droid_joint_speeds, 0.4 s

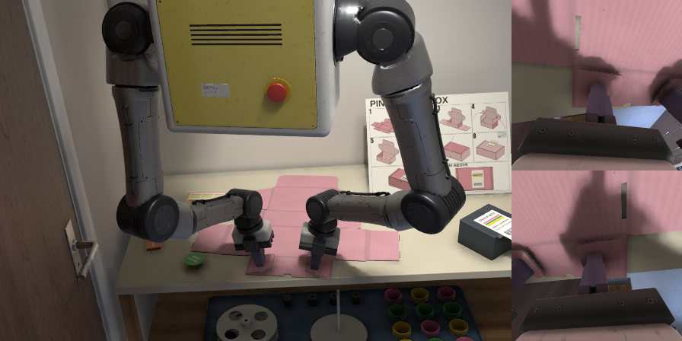R joints 0 20 -58 87 18 -63 51, 229 -67 21, 0 17 -99, 4 -98 -17, 0. L joints -18 2 -23 89 4 -67 24, 223 78 21, 1 -17 -98, 4 -98 17, 0. Torso joints 651. Base. Camera -1072 -281 1028, 85 23 -48, 22 -97 -7

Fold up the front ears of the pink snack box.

[0.00, 0.03, 0.01, 0.09, -0.02, -0.08, 0.02, 1.00, -0.01, 0.01, 0.00, 0.06, -0.03, -0.07, 0.02, 0.99, 0.000, 0.000, 0.000, 0.000]
